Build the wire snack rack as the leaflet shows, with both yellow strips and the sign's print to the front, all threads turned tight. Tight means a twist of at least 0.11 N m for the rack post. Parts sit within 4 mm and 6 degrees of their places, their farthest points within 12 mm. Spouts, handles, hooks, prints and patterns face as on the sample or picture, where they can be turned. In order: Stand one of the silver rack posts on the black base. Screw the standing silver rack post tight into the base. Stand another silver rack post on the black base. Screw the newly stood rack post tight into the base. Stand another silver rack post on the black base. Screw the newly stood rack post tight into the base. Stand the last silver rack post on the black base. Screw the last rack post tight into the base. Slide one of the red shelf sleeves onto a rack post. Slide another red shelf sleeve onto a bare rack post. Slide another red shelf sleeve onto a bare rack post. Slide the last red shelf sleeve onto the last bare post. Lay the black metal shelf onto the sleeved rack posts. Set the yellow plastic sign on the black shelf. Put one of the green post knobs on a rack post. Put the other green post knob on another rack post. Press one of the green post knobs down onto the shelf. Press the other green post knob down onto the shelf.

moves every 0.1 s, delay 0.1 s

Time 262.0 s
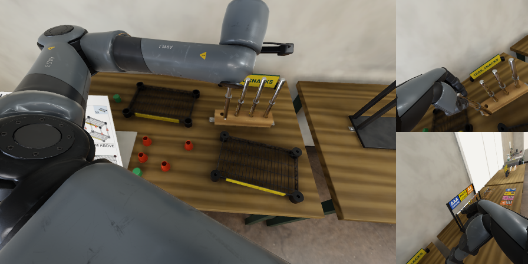C558 R625561284475554580595500530096t517487622i529606623m506607625r482607621e593602181 L526592350501600500500500400006t517464623i524442624m506441624r486457556e436559337

L502504482500477500500e525466508
Re502500500 L500502489500486500500e514473504
L500501495499493500500e507484501
L500500498e503488500
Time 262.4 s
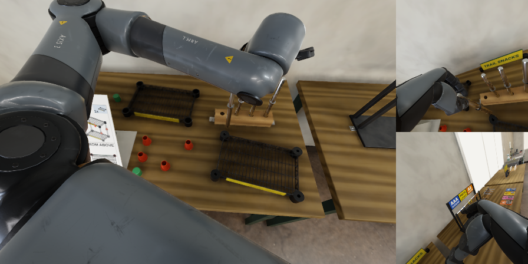C558 R625560284475554580595500530096t517487622i529606623m506607625r482607621e594601182 L527593342500600501534501406006t517464623i524442624m506441624r486457556e446547341

R499500500
hold
L501499500
hold
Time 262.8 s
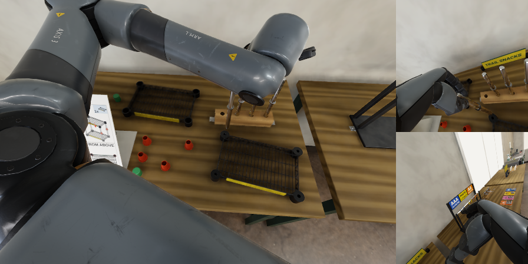C558 R625560284475554580595500530096t517487622i529606623m506607625r482607621e594601181 L527594342500600500536500407006t517464623i524442624m506441624r486457556e447544340

L500500499
L500504496
L500508493500500501500e503496501
L500510493e503494501
